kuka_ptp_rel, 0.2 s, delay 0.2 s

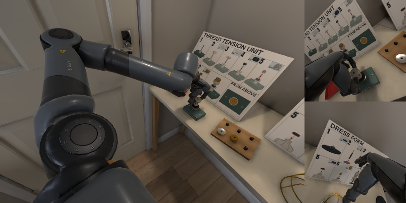R joints 95 67 -66 94 -109 95 -107, 593 -162 227, 0 0 -100, 88 -48 0, 96, tips 17 -13 122, 29 106 123, 6 107 125, -18 107 121. L joints 74 97 -81 132 61 -51 64, 548 261 75, -1 -1 -100, -100 4 1, 13, tips 17 -25 108, 26 -66 109, 6 -44 65, -13 -41 58. Torso joints 470. Camera 106 63 471, 49 55 -67, 75 -66 0

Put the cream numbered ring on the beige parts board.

R: PTP_REL {A1 -0.01, A2 0.03, A3 0.01, A4 -0.03, A5 0.02, A6 -0.03, A7 -0.06}
L: PTP_REL {A1 5.01, A2 -3.02, A3 -2.11, A4 -0.40, A5 1.71, A6 -2.38, A7 0.27}
L: GRIP(0.0)
